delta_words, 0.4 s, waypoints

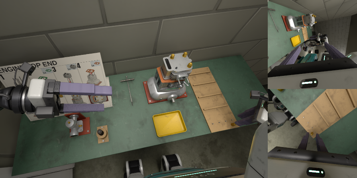R 505 625 151, 0 100 -1, 59 1 80, 32. L -85 373 146, 93 34 13, 34 -94 6, 110. Base. Camera 708, 1 90 44, 100 -1 0

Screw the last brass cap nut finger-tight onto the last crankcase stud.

R right 10 down 50 near 9 ccw 8 L right 0 B500500500
